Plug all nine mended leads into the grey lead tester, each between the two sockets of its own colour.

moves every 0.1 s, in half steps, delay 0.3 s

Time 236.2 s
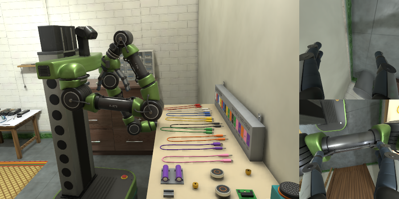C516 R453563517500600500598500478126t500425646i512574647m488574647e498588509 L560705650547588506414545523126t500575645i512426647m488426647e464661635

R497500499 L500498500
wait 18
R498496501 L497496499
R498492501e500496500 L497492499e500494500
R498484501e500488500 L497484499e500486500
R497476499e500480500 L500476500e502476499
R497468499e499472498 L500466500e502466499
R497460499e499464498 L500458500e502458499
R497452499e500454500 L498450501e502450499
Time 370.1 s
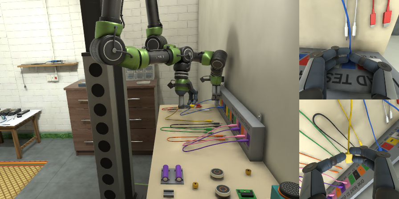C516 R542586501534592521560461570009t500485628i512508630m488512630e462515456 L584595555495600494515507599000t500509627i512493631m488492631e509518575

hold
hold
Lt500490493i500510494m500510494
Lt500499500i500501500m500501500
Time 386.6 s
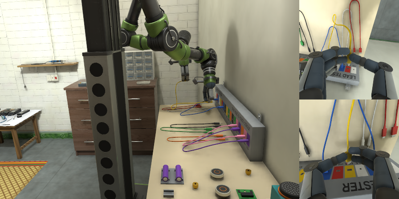C516 R572592539499600509502491600005t500488626i512507630m488511631e511509495 L546570568504599486510513599000t500509625i512493629m488491630e465507597

R400550417521506498500 L508524476510514502500
R398572427517508498500t500502500i500496498m500493494 L512530471511512503500
R402578439514508497500 L515532469511512503500
R415570454510508497500 L515532469511510503500
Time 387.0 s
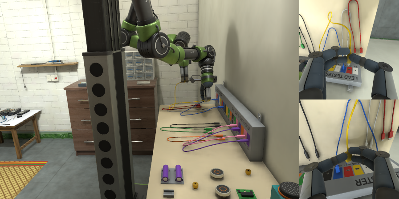C516 R564589530499598519503481598005t500488626i512507630m488511631e500515483 L546572567504599487515512598000t500509625i512493629m488491630e466507599

R429562465508506498500 L515528472511508503500
R448548475 L510522477510506502500
R464538483504504498500 L509516482507504501500
R479524491 L504510486
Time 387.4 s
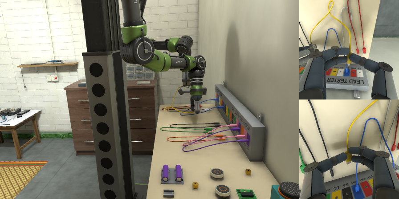C516 R548602519502596527507473596005t500487627i512507631m488511631e483518469 L548577562502600494522506597000t500509625i512493629m488491630e475510599

R488514495502502499500
hold
hold
L498500501
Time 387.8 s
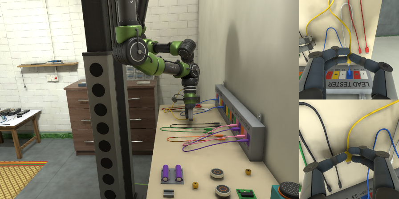C516 R543607516503596529509471595005t500487627i512507631m488511631e480518466 L550580560501600497524502597000t500509625i512493629m488491630e479512598

R500500500
hold
hold
hold
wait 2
